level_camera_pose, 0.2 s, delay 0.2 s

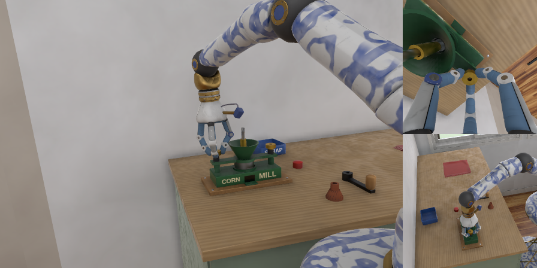R 22 261 854, 4 100 0, -92 4 -39, 23, tips 0 -19 146, 17 9 146, -16 11 146. Base. Camera 369, -2 23 97, 100 8 0
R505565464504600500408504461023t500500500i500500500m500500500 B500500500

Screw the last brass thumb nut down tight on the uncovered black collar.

R505565464504600500416504554008t500513494i485493493m514488492
